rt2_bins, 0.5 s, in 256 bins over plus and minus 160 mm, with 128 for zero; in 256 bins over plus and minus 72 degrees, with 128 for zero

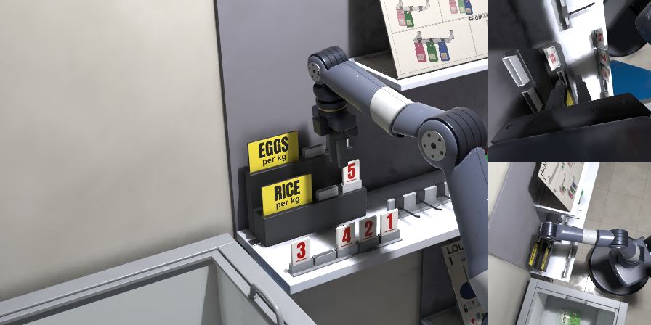R 500 -260 178, -6 -8 -100, -79 61 -1, 25. Base. Camera -35 1196 914, 42 -80 -43, -90 -44 -7

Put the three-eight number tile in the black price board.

0 135 224 101 134 124 128 198 128 128 128
